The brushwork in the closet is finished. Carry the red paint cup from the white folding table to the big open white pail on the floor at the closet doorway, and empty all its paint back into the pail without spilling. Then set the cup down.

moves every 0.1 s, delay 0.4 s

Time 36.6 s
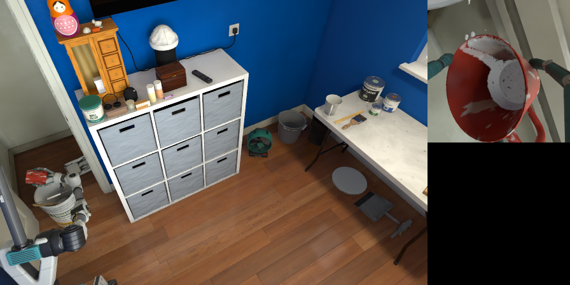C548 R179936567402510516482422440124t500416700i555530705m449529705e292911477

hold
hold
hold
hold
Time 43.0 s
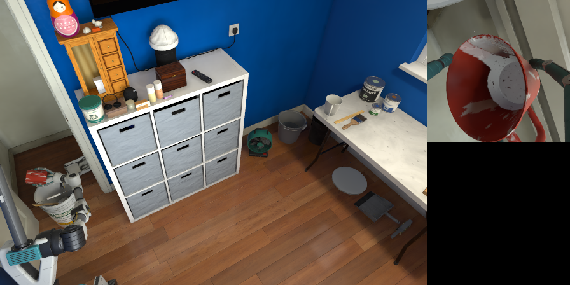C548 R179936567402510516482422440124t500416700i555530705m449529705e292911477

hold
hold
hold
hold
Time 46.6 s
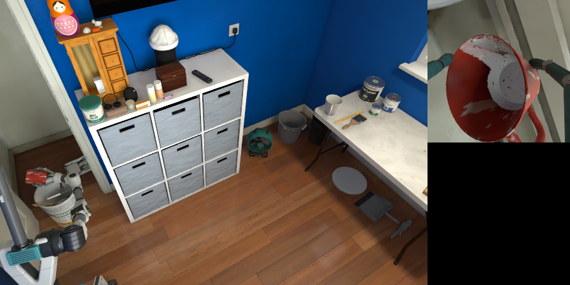C548 R179936567402510516482422440124t500416700i555530705m449529705e292911477

hold
hold
hold
hold
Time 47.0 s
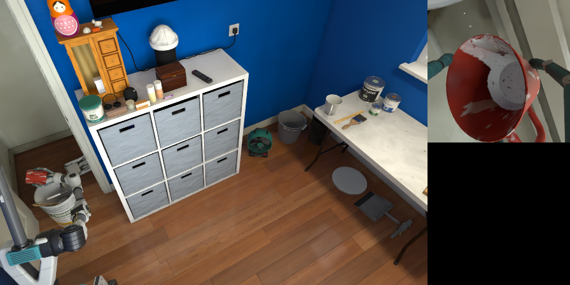C548 R179936567402510516482422440124t500416700i555530705m449529705e292911477

hold
hold
hold
hold
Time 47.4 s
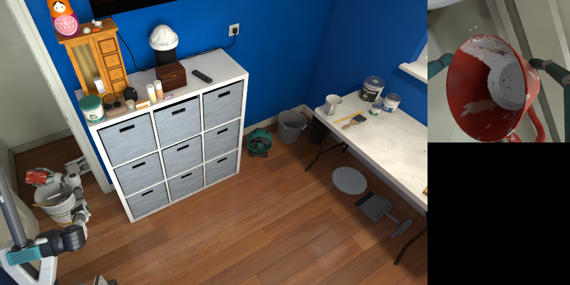C548 R179936567402510516482422440124t500416700i555530705m449529705e292911477

hold
hold
hold
hold
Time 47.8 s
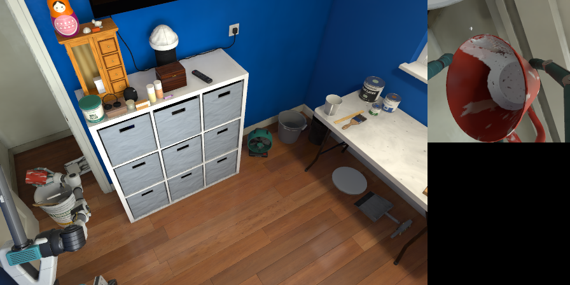C548 R179936567402510516482422440124t500416700i555530705m449529705e292911477

hold
hold
hold
hold
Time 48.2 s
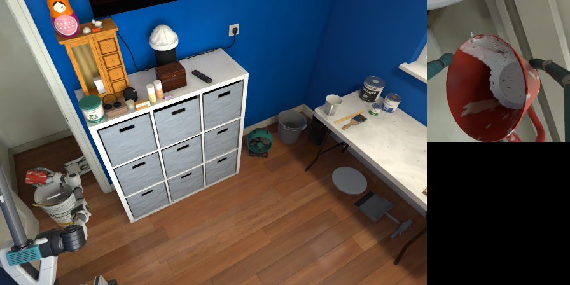C548 R179936567402510516482422440124t500416700i555530705m449529705e292911477

hold
hold
hold
hold
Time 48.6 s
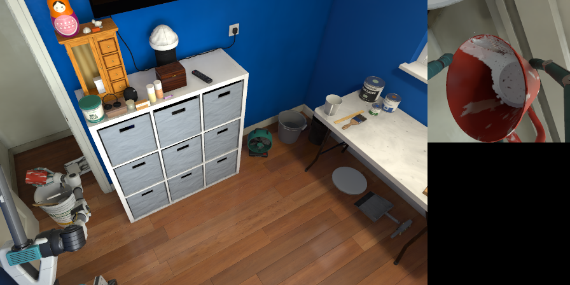C548 R179936567402510516482422440124t500416700i555530705m449529705e292911477

hold
hold
hold
hold
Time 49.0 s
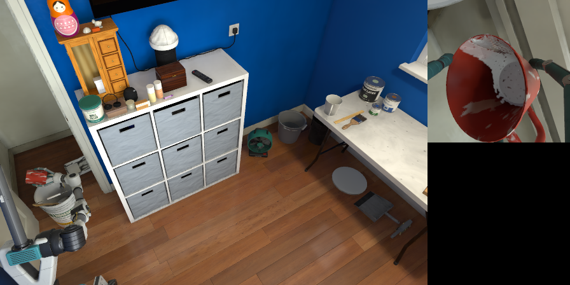C548 R179936567402510516482422440124t500416700i555530705m449529705e292911477

hold
hold
hold
hold
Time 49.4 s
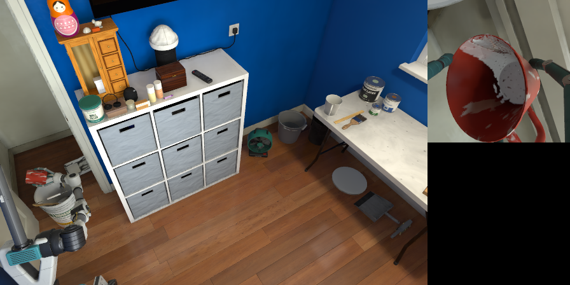C548 R179936567402510516482422440124t500416700i555530705m449529705e292911477

hold
hold
hold
hold
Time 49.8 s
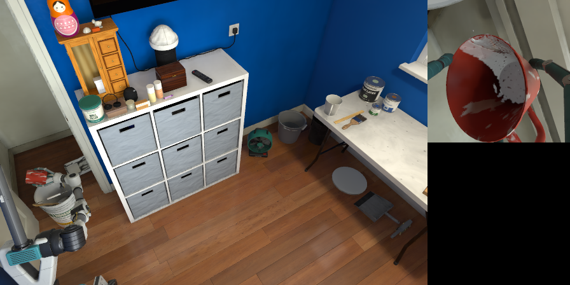C548 R179936567402510516482422440124t500416700i555530705m449529705e292911477

hold
hold
hold
hold
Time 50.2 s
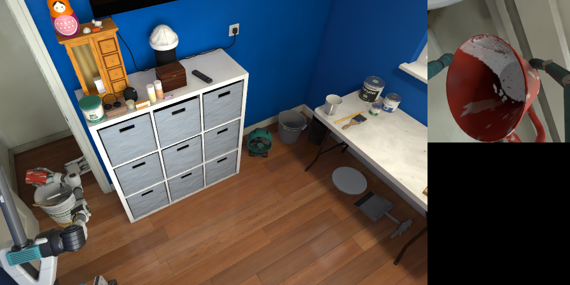C548 R179936567402510516482422440124t500416700i555530705m449529705e292911477

hold
hold
hold
hold
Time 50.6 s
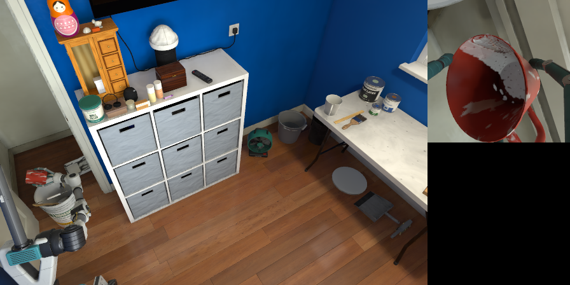C548 R179936567402510516482422440124t500416700i555530705m449529705e292911477

hold
hold
hold
hold
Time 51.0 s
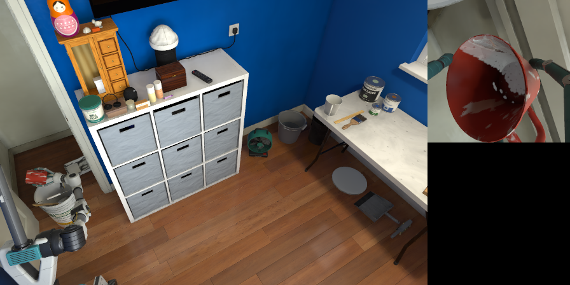C548 R179936567402510516482422440124t500416700i555530705m449529705e292911477

hold
hold
hold
hold
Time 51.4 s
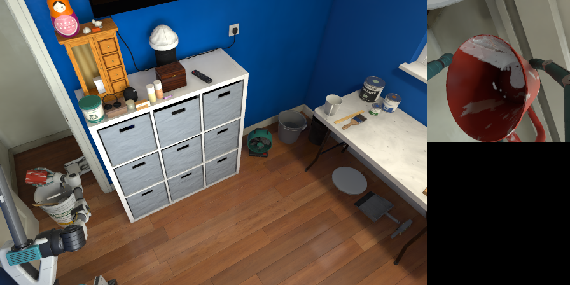C548 R179936567402510516482422440124t500416700i555530705m449529705e292911477

hold
hold
R499498498503500498500
R498498498506501495500
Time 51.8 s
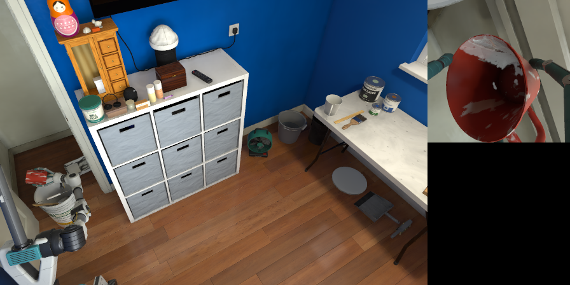C548 R179936567402510516482422440124t500416700i555530705m449529705e292911477

R495499498510501492500
R493500497513501489500
R491501497517501486500
R490501496520501484500
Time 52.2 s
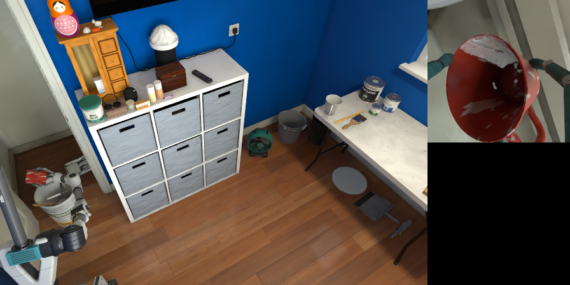C548 R179936567402511517481423439124t500416700i555530705m449529705e292911477

R489501496522501483500
R488502496523501482500
R488502496523501482500
R488502496523501482500
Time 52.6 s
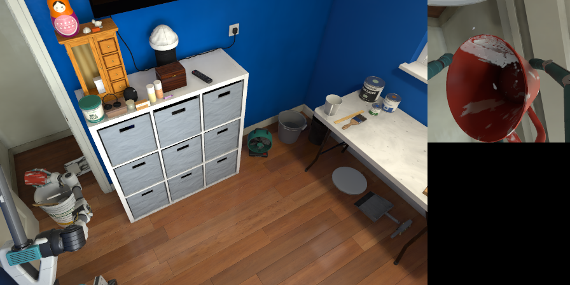C548 R177937567404519520473433431124t500416700i555530705m449529705e294912476

R488502496523501482500
R487501496523501482500
R488501496523502482500e499487509
R490501493522501482500
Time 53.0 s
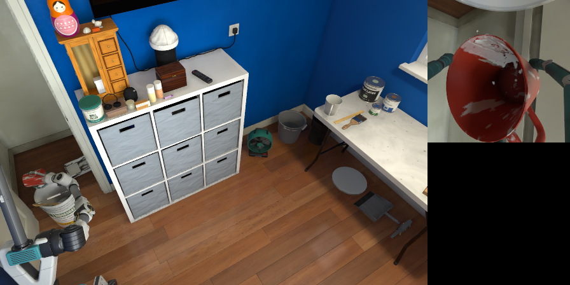C548 R173940567410534529459464416124t500416700i555530705m449529705e297912478

R497499489522499482500
R508496484521496482500
R525489477520491482500
R540483468518487482500
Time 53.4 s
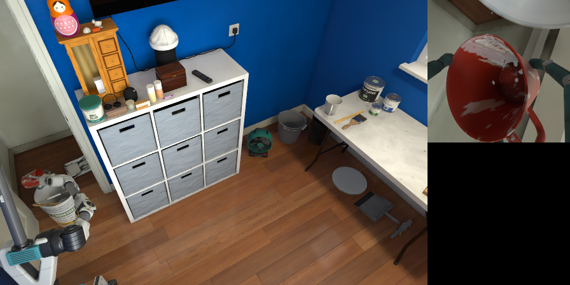C548 R170942567419543540454495412124t500416700i555530705m449529705e299909481

R553479461516484482500
R560476456515481482500
R564475454514480483500e572485512
R565474452513480483500e571478511
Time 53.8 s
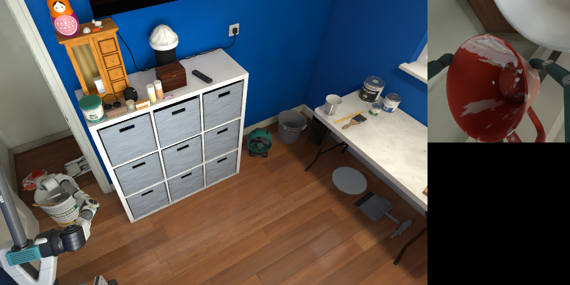C548 R174940562426548547461526412124t500416700i555530705m449529705e304907484

R565475452513480482500
R564476452512479482500
R561483454512479482500
R557494456512479482500
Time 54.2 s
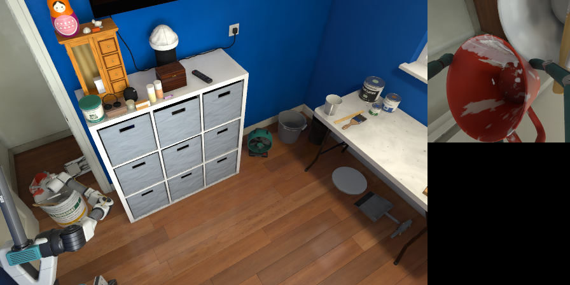C548 R190934550427554542482545412124t500416700i555530705m449529705e326906487

R549515458513480482500
R542535461513480483500e536491490
R534554464512480483500e528500488
R529564468512481484500e521505487
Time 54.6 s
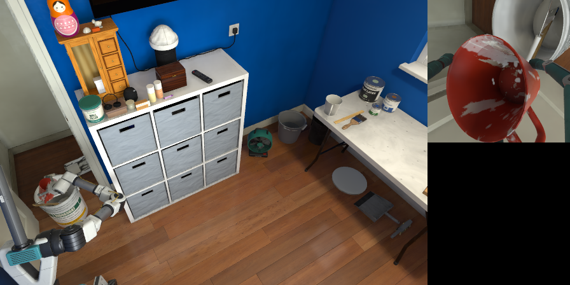C548 R214927532431564535515559421124t500416700i555530705m449529705e348897489

R525570469512482484500e514510487
R523572470512483485500e510512487
R520574473510485486500e505516487
R518577478508487488500e501519487
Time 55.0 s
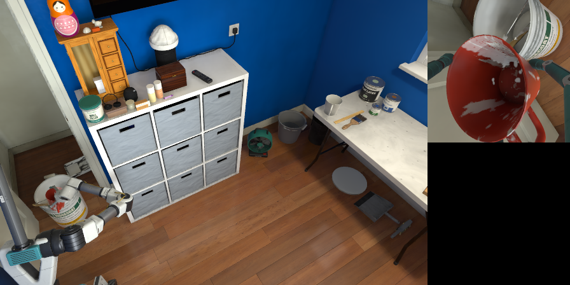C548 R228940519437572530543564437124t500416700i555530705m449529705e361893486

R513579484506491492500e496523486
R508581490504494495500e492526485
R504582494e487529485
R502583497e482530485
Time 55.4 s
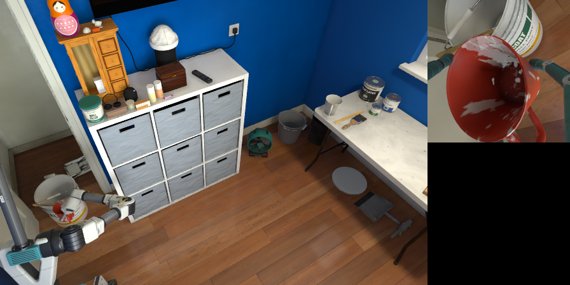C548 R236965509444578528564562455124t500416700i555530705m449529705e365897481

R501583498e478530486
R500582499e473529486
R501583499e468528487
R501583499e463527488
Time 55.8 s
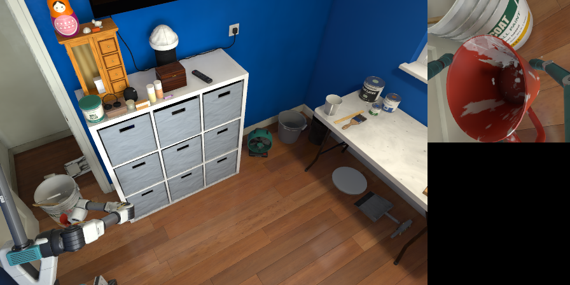C548 R239992506447580528571560463124t500416700i555530705m449529705e363905477

R501581499e457525491
R500576499e451522494
R501566499e449516498
R501555500
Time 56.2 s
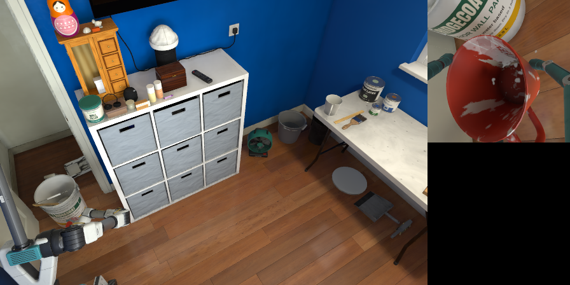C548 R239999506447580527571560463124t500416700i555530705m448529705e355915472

R501541501
R501528502
R501515502
hold
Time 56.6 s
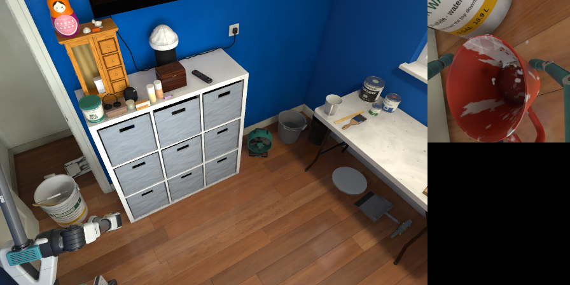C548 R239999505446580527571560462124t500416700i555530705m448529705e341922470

R500500499500500499500
hold
hold
hold
